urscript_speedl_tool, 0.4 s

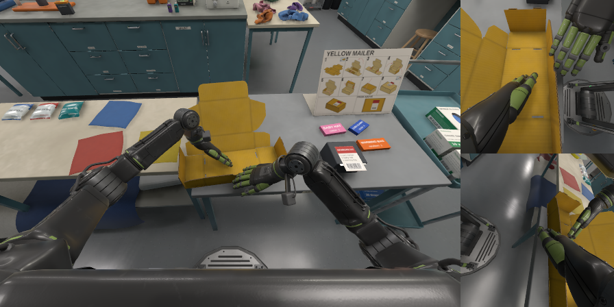R 114 562 242, 21 98 -6, -93 22 29, 30, tips 55 104 74, 27 143 97, 5 153 102, -17 144 98, -41 124 84. L -83 583 332, -17 80 -57, -78 -47 -42, 31, tips 56 -104 74, 27 -143 97, 4 -156 98, -19 -149 92, -40 -123 85. Base. Head 0 54. Camera 1430, 0 81 59, 100 0 0

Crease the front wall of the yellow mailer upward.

speedl(in_tool([0.047, -0.079, -0.069, 0.14, 0.05, 0.18]), a=5) # right
rq_move(176) # right
set_thumb([0.000, 0.000, 0.000]) # right
set_index([0.000, 0.000, 0.000]) # right
set_middle([0.000, 0.000, 0.000]) # right
set_ring([-0.004, 0.002, -0.004]) # right
set_little([0.002, -0.002, 0.002]) # right
speedl(in_tool([0.001, 0.000, 0.000, 0.00, 0.00, 0.00]), a=5) # left
rq_move(185) # left
set_thumb([0.000, 0.000, 0.000]) # left
set_index([0.000, 0.000, 0.000]) # left
set_middle([0.003, 0.012, 0.014]) # left
set_ring([0.004, 0.009, 0.007]) # left
set_little([0.000, 0.000, 0.000]) # left
set_base([0.000, 0.000, 0.000])
set_head([0.00, 0.00])
